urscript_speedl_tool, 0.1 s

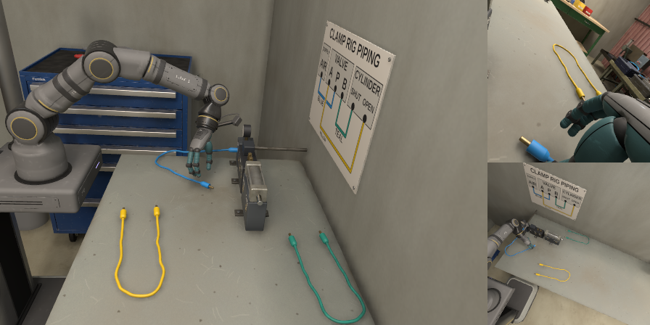R -72 520 881, 14 98 -16, -54 -6 -84, 41, tips 12 13 105, 20 66 106, 5 66 105. Base. Camera 571, 4 48 87, 100 -9 0

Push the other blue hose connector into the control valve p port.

speedl(in_tool([-0.004, -0.001, 0.075, -0.01, 0.00, 0.05]), a=5)
rq_move(158)
set_thumb([0.000, 0.012, 0.000])
set_index([0.000, -0.014, 0.000])
set_middle([0.000, -0.013, 0.000])
set_base([0.000, 0.000, 0.00])
